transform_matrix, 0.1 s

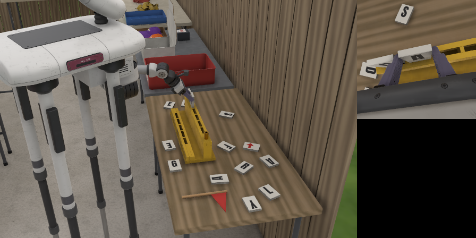R 687 72 174, 59 -30 -75, -49 -87 -4, 55. Base. Camera -525 -1329 1120, 54 67 -51, 77 -63 -2
matrix: 0.641 -0.492 0.589 0.687 -0.395 -0.869 -0.296 0.072 0.658 -0.043 -0.752 0.174; gripper: 0.055
base: 0.000 0.000 0.000

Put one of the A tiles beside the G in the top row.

matrix: 0.645 -0.492 0.585 0.688 -0.383 -0.870 -0.310 0.073 0.661 -0.024 -0.750 0.165; gripper: 0.045
